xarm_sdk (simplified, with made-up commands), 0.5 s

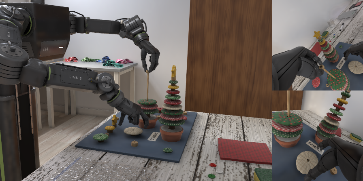R 534 -137 61, -5 33 -94, 98 18 1, 81, tips 12 -8 104, 19 86 105, 5 86 105, -8 34 56, -18 33 51. L 552 -1 246, -1 -13 -99, -94 34 -3, 7, tips 13 -29 104, 20 -52 106, 5 -45 105, -8 -35 50, -18 -34 45. Base. Camera 843 -1085 409, -29 93 -22, 95 30 1
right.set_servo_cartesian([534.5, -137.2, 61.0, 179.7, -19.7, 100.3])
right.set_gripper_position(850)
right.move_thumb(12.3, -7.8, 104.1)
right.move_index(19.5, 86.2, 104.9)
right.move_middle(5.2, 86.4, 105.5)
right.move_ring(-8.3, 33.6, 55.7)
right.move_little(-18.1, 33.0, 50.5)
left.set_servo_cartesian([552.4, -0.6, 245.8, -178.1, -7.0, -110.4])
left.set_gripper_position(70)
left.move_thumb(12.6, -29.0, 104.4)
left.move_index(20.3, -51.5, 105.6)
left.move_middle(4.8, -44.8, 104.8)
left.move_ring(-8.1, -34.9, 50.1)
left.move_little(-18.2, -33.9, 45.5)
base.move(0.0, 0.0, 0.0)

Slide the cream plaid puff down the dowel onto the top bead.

right.set_servo_cartesian([532.0, -127.6, 45.2, 179.6, -19.8, 100.3])
right.move_thumb(12.4, -8.5, 104.2)
right.move_middle(5.3, 87.2, 104.8)
right.move_ring(-8.3, 34.4, 55.4)
right.move_little(-17.9, 33.2, 49.9)
left.set_servo_cartesian([552.9, 0.1, 214.6, -177.9, -13.8, -110.4])
left.set_gripper_position(0)
left.move_thumb(13.6, -37.0, 102.4)
left.move_index(18.3, -44.5, 103.6)
left.move_middle(4.9, -45.3, 104.2)
left.move_ring(-8.2, -35.1, 50.3)
left.move_little(-17.9, -34.2, 46.3)
base.move(-0.1, 0.1, 0.0)
